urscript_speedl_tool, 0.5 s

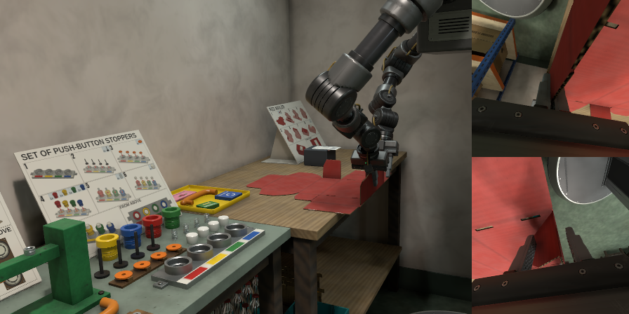R 503 379 1578, -21 91 -37, 86 0 -51, 50. L 444 378 1456, 25 87 43, -86 0 51, 3. Base. Camera 1160, -1 18 98, 100 5 0

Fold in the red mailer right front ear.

speedl(in_tool([-0.019, 0.008, 0.008, 0.00, 0.00, 0.00]), a=5) # right
rq_move(231) # right
speedl(in_tool([0.000, 0.000, 0.000, 0.00, 0.00, 0.00]), a=5) # left
rq_move(255) # left
set_base([0.000, 0.000, 0.000])
